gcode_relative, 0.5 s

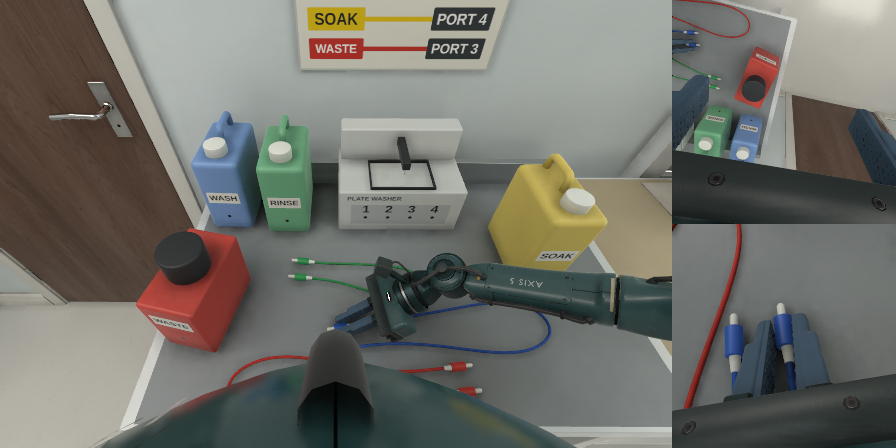R 370 -15 15, -13 81 -57, 99 16 0, 14. L 206 286 616, 0 0 -100, 0 100 0, 110. Base. Head 0 48. Camera 108 0 581, 67 0 -74, 0 -100 0

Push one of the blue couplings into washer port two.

T1 G91 G1 X0.8 Y0.1 Z9.5 A0.0 B0.0 C-0.4 S0.0
